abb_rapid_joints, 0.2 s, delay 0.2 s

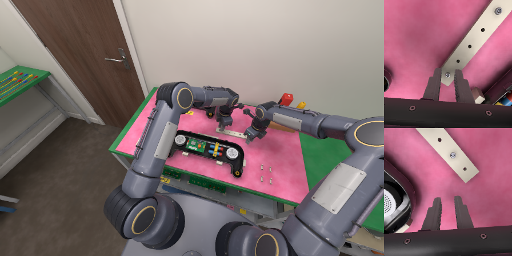R joints 11 51 27 87 -49 60 -13, 529 -154 64, 0 0 -100, 79 -62 0, 20. L joints -15 67 9 61 -30 63 -24, 586 5 48, 0 0 -100, -86 -50 0, 20. Torso joints 530. Base. Camera 45 20 716, 58 17 -80, 29 -96 0
T_ROB_R: MoveAbsJ [10.9,50.6,27.0,87.4,-48.6,59.8,-13.4], vmax, fine, tool0;
T_ROB_R: g_MoveTo 20.1;
T_ROB_L: MoveAbsJ [-15.4,66.7,8.7,61.5,-30.4,62.8,-23.8], vmax, fine, tool0;
T_ROB_L: g_MoveTo 20.0;
Set_torso [530.2];
Set_base [0.0,0.0,0.0];

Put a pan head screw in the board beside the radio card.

T_ROB_R: MoveAbsJ [10.8,50.6,27.0,87.4,-48.6,59.8,-13.4], vmax, fine, tool0;
T_ROB_L: MoveAbsJ [-15.1,67.5,8.4,61.8,-30.7,61.5,-23.6], vmax, fine, tool0;
